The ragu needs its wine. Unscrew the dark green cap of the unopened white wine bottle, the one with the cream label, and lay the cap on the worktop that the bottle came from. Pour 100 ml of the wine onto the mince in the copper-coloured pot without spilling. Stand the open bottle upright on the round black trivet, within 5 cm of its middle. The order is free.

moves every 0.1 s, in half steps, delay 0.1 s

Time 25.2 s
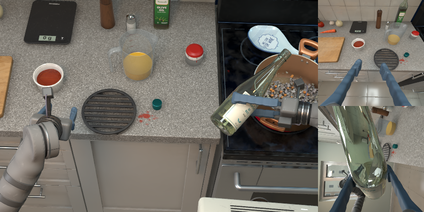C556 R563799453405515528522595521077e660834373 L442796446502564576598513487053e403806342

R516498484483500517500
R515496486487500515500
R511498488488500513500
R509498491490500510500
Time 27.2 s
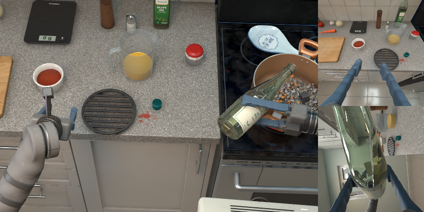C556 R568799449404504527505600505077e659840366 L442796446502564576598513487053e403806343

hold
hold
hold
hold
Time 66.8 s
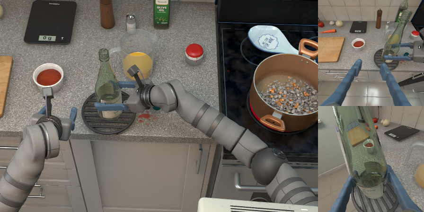C556 R468830483423551538544500590077e582805405 L442796446502564576598513487053e403806343

hold
hold
hold
hold
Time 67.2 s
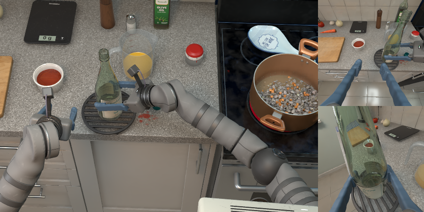C556 R468830483423551538544500590077e582805405 L442796446502564576598513487053e403806343

hold
hold
hold
hold
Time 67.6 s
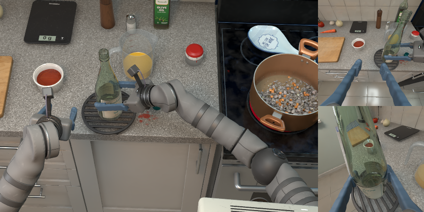C556 R468830483423551538544500590077e582805405 L442796446502564576598513487053e403806343

hold
hold
hold
hold
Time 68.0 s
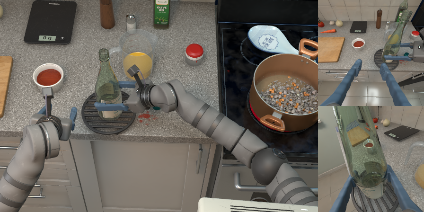C556 R468830483423551538544500590077e582805405 L442796446502564576598513487053e403806343

hold
hold
hold
R500504500500500500540
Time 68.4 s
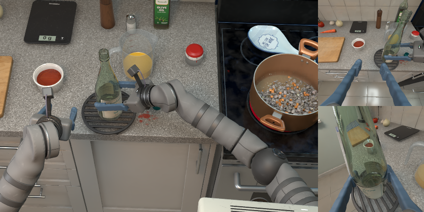C556 R468830483423551538544500590077e582804405 L442796446502564576598513487053e403806343

R500504500500500500540
R500504500500500500540
R500504500500500500540
R500498500500500500531
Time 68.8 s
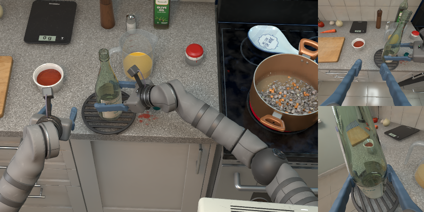C556 R468830483423551538544500590093e582805405 L442796446502564576598513487053e403806343

R500498500
hold
hold
hold
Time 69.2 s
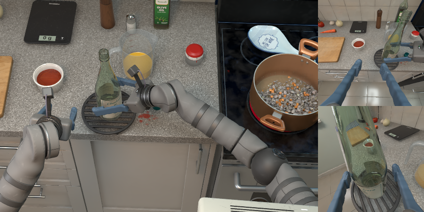C556 R468830483423551538544500590120e582805405 L442796446502564576598513487053e403806343

hold
hold
hold
hold
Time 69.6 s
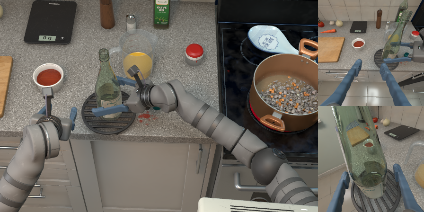C556 R468830483423551538544500590124e582805405 L442796446502564576598513487053e403806343

R505496496
R515490493
R530480485
R547470479
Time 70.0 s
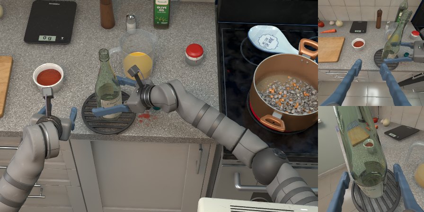C556 R468830482423551538544500590124e584805406 L442796446502564576598513487053e403806342

R560458471
R569450466
R573438464
R573430464
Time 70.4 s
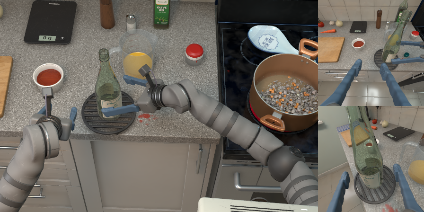C556 R477823478423551538544500590124e596806408 L442796446502564576598513487053e403806342

R568424467
R558428470
R542442479
R528458485
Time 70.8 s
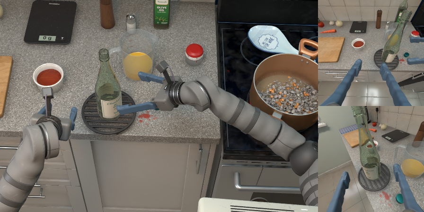C556 R489811472423551538545500590124e610802410 L442796446502564576598513487053e403806342

R515478493
hold
hold
hold
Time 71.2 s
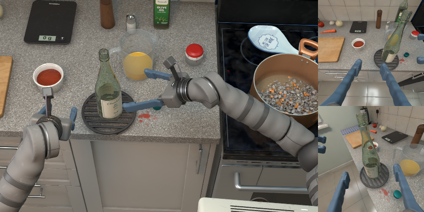C556 R492806470423551538544500590124e614800411 L442796446502564576598513487053e403806342

hold
R500500500
hold
hold
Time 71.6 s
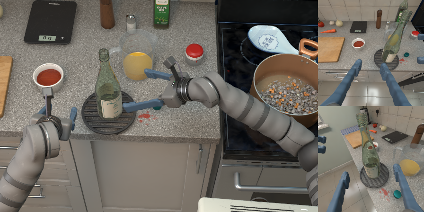C556 R493806470423551538544500590124e614800411 L442796446502564576598513487053e403806343

hold
hold
hold
hold
